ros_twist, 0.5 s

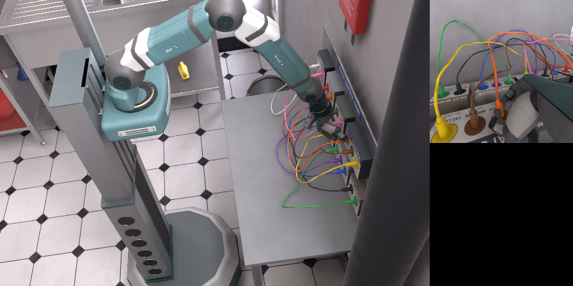R 679 -114 251, 67 -52 -54, -17 60 -79, 2, tips 21 34 108, 19 57 107, 7 45 64. Camera 326 -975 1359, -4 64 -76, 99 -9 -13

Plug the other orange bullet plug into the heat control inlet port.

twist: {linear: {x: 0.016, y: -0.002, z: 0.001}, angular: {x: -0.01, y: 0.02, z: 0.00}}
gripper: {position: 0.000}
thumb: {thumb_x: 0.000, thumb_y: 0.000, thumb_z: 0.000}
index: {index_x: 0.000, index_y: 0.000, index_z: 0.000}
middle: {middle_x: 0.000, middle_y: 0.000, middle_z: 0.000}
